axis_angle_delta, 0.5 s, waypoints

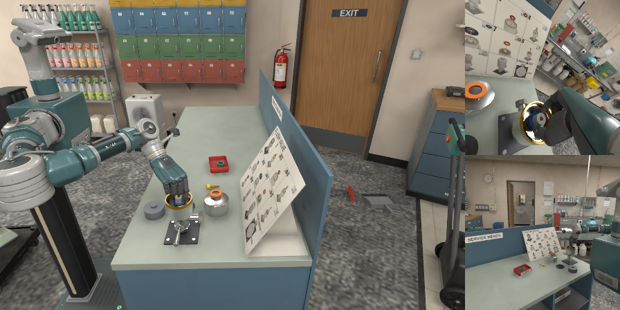R 525 -239 153, 3 -2 -100, 77 -63 3, 14, tips 16 27 124, 16 67 125, 7 44 63, -10 42 56, -22 41 51. Base. Camera 699 -909 648, 0 89 -46, 100 0 -1

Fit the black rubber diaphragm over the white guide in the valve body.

position: 0.0 0.0 0.8; gripper: 1.9; thumb: -0.1 -0.4 0.0; index: 0.0 0.3 0.0; middle: -0.1 -0.1 1.1; ring: 0.0 -0.1 0.6; little: 0.1 -0.2 0.5
base: 0.0 0.0 0.0
